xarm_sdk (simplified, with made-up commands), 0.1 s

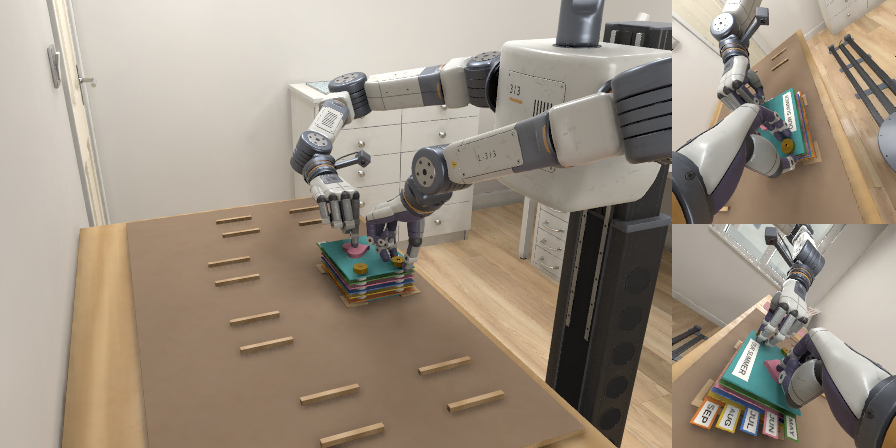R 460 -34 76, 0 51 -86, 0 86 51, 0, tips 21 44 81, 17 50 125, 6 43 75, -10 40 66, -22 39 60. L 411 53 73, 1 -4 -100, -24 97 -4, 30, tips 15 -24 124, 24 -69 125, 6 -70 125, -9 -41 66, -21 -39 60. Base. Camera 815 876 518, -31 -87 -39, -94 34 -2
right.set_servo_cartesian([460.5, -34.3, 76.1, 149.3, 0.0, 179.8])
right.set_gripper_position(0)
right.move_thumb(20.7, 44.2, 80.7)
right.move_index(16.8, 50.3, 125.2)
right.move_middle(6.0, 43.1, 74.7)
right.move_ring(-10.1, 39.9, 66.3)
right.move_little(-22.2, 38.9, 59.8)
left.set_servo_cartesian([411.1, 52.5, 72.8, -177.5, 0.1, -165.8])
left.set_gripper_position(264)
left.move_thumb(14.5, -24.3, 124.4)
left.move_index(23.8, -68.5, 125.2)
left.move_middle(6.2, -69.7, 124.7)
left.move_ring(-9.5, -40.7, 66.0)
left.move_little(-20.9, -38.7, 59.7)
base.move(0.0, 0.0, 0.0)

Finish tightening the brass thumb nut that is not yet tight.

right.set_servo_cartesian([460.9, -34.6, 73.9, 149.5, -0.1, 179.7])
right.move_thumb(21.3, 44.5, 80.8)
right.move_index(15.8, 54.1, 125.1)
right.move_middle(6.3, 43.3, 75.1)
right.move_ring(-10.1, 39.9, 66.2)
right.move_little(-22.2, 39.0, 59.8)
left.set_servo_cartesian([411.9, 53.1, 72.7, -177.6, 0.0, -165.8])
left.set_gripper_position(204)
left.move_thumb(14.5, -30.3, 124.4)
left.move_index(23.8, -63.8, 126.1)
left.move_middle(6.2, -64.8, 125.7)
left.move_ring(-9.5, -40.8, 66.0)
left.move_little(-20.7, -38.7, 59.7)
base.move(0.0, 0.1, 0.0)
